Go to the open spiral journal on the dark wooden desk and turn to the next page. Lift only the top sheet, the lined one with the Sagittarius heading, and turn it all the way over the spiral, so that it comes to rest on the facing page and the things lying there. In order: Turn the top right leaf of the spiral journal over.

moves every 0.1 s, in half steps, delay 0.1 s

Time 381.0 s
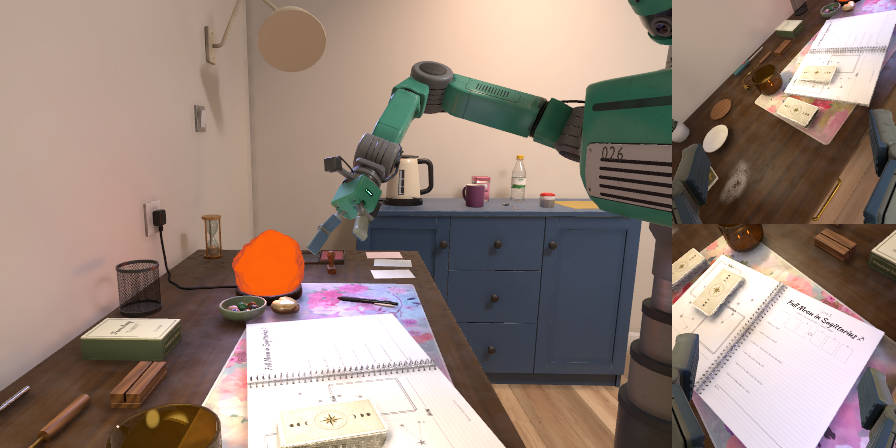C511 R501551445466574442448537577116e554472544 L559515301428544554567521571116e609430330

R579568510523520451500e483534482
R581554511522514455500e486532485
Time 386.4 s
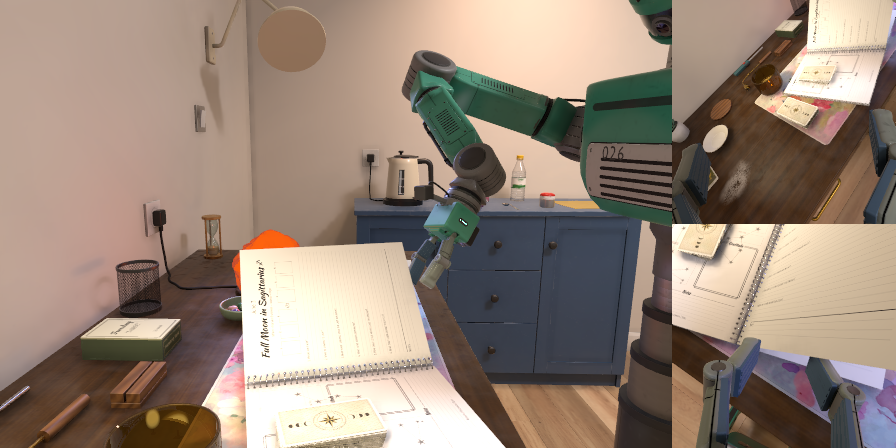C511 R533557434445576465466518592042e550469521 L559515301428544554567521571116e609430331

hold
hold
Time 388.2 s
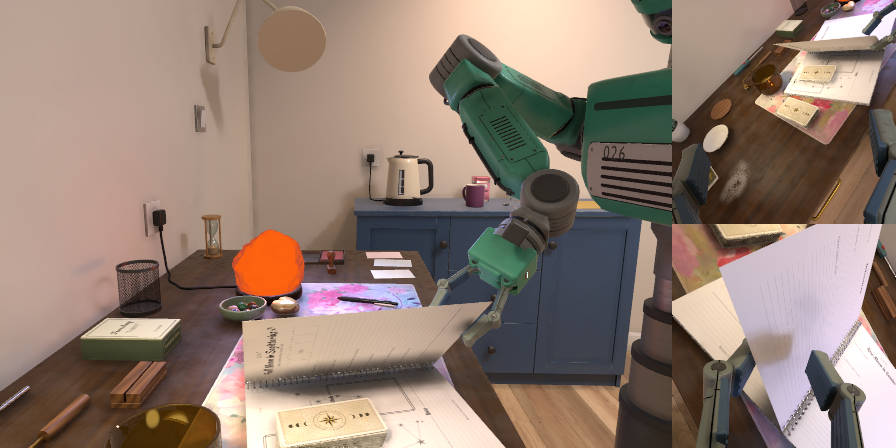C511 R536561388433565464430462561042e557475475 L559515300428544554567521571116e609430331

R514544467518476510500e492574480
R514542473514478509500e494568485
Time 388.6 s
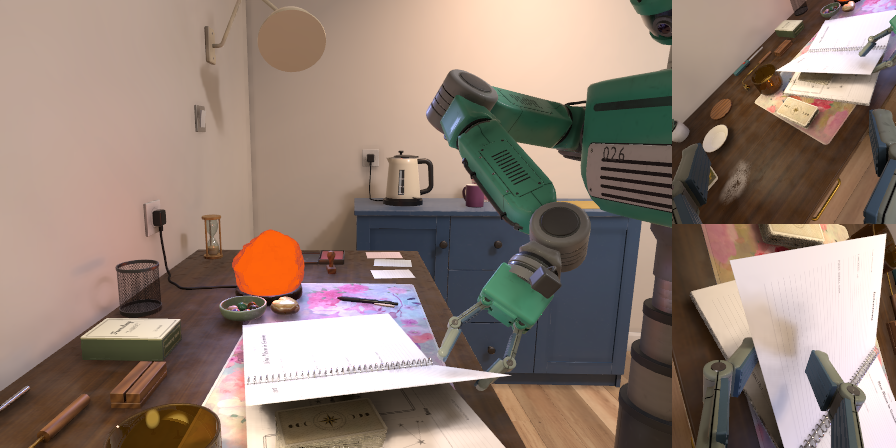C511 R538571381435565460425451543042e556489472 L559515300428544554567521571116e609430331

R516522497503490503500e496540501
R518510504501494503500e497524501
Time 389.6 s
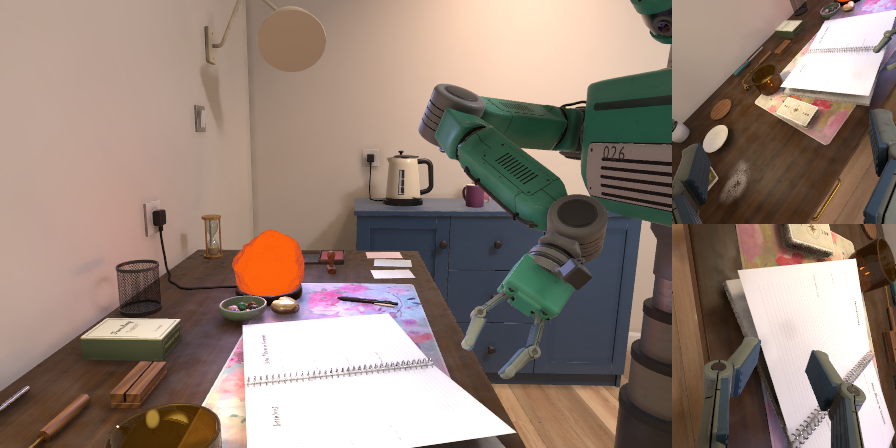C511 R546567385436564458423448538042e553491477 L559515301428544554567521571116e609430331

R502496501
hold
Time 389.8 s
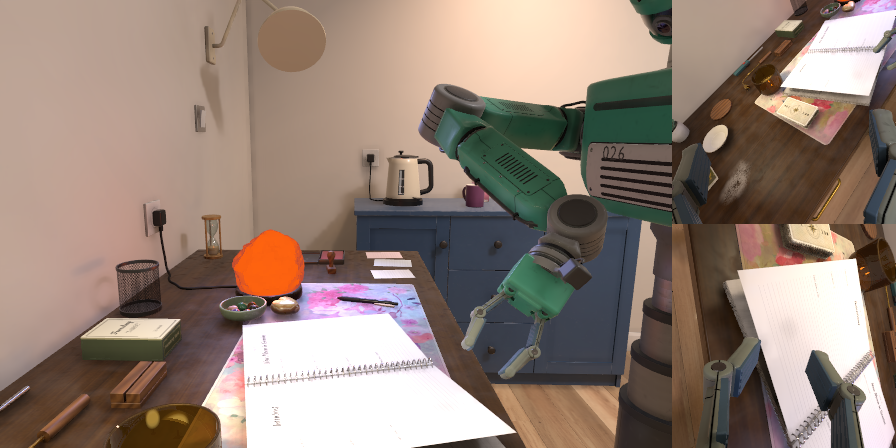C511 R546566385436564458423448538042e553491477 L559515300428544554567521571116e609430331

hold
R501470515496504499540
R502442530491510495540
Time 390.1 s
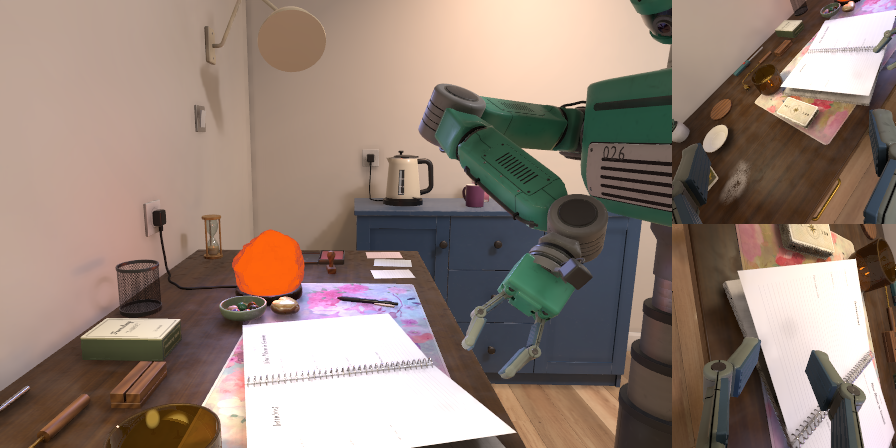C511 R546566385436564458423449539042e553490478 L559515300428544554567521571116e609430331

R498430544486514491540
R491432550481518487540
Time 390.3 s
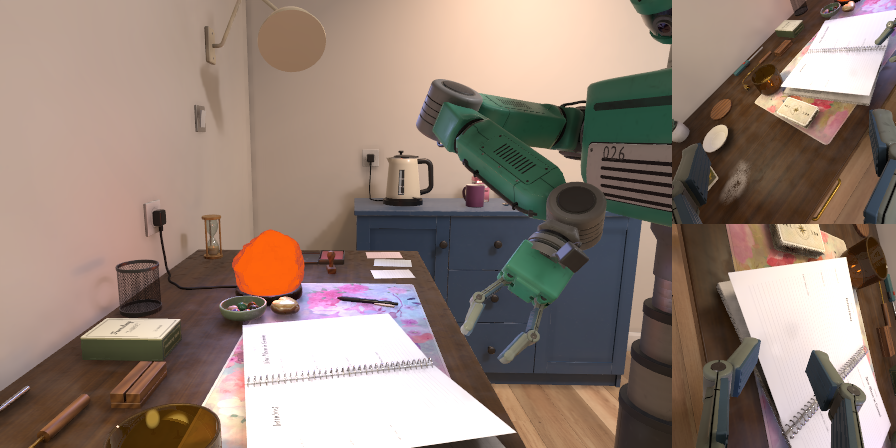C511 R546559389436564458424452544058e551486484 L559515300428544554567521571116e609430331

R486438554479520487540
R484446552481520487534
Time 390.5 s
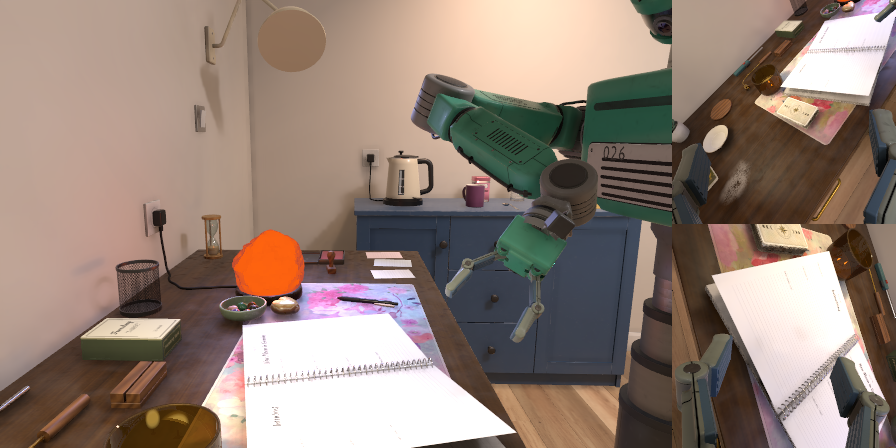C511 R545551394436564458425460553082e549484492 L559515300428544554567521571116e609430331

R486460540484516490500
R491474526490512492500
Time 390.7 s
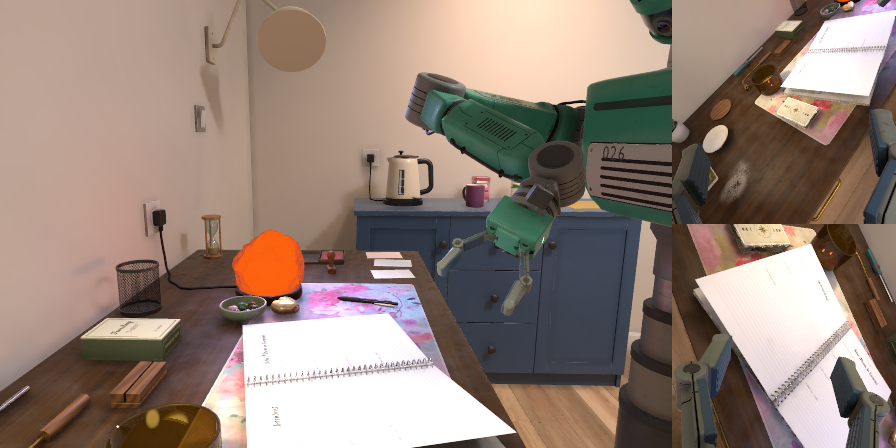C511 R543546400436564458428467561083e548482498 L559514301428544554567521571116e609430331

R495488513
hold
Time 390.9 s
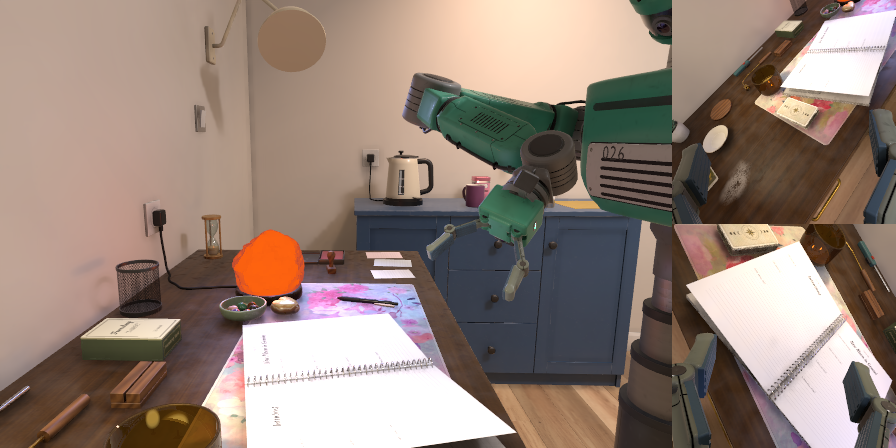C511 R542544402436564458429471564116e547482500 L559514301428544554567521571116e609430331

hold
hold
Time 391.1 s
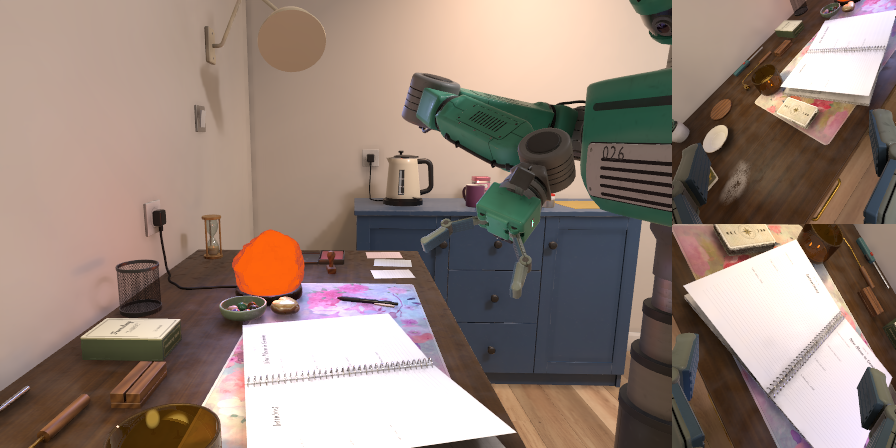C511 R542544402436565458429471564116e547482500 L559515300428544554567521571116e609430331

hold
hold
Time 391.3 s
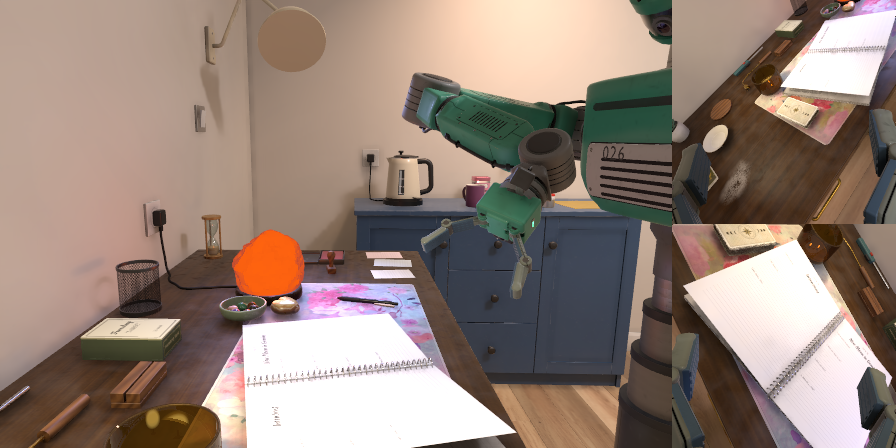C511 R542544402436565458429471564116e548482499 L559515300428544554567521571116e609430331

hold
hold
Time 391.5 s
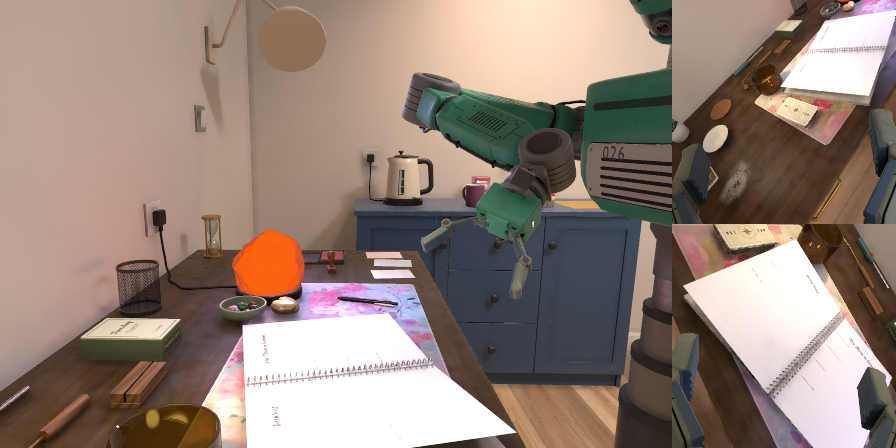C511 R542544402436565458429471564116e548482499 L559515300428544554567521571116e609430331

hold
hold
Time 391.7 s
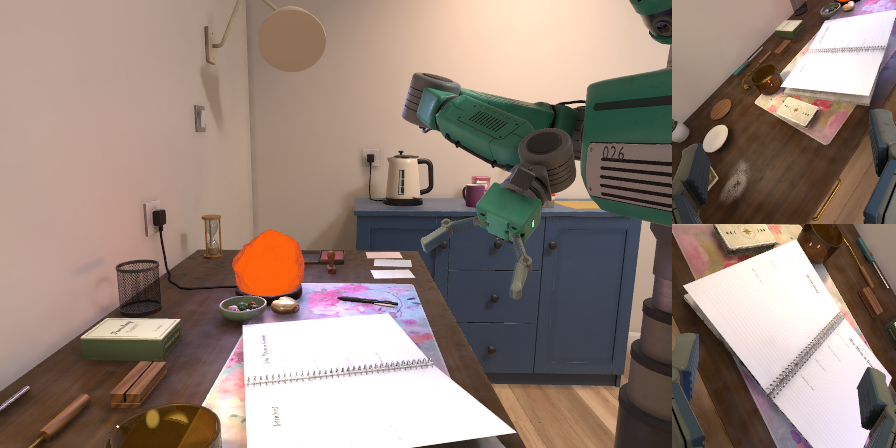C511 R542544402436564458429471564116e548482499 L559515300428544554567521571116e609430331

hold
hold
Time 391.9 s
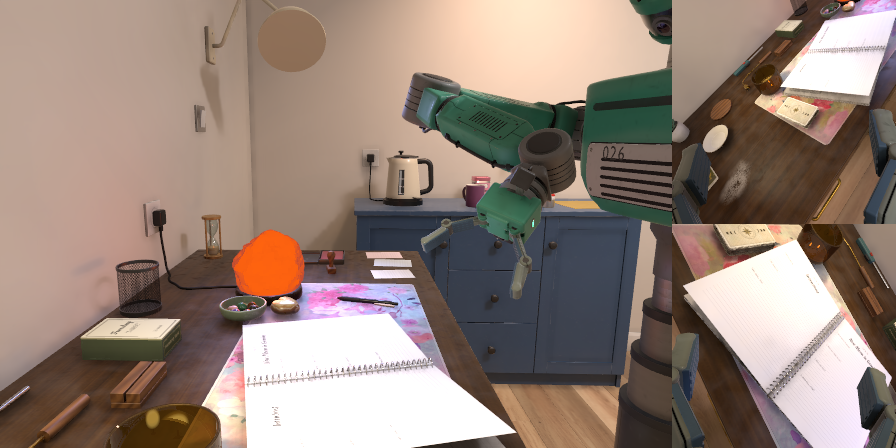C511 R542544402436564458429471564116e548482499 L559515300428544554567521571116e609430331

done
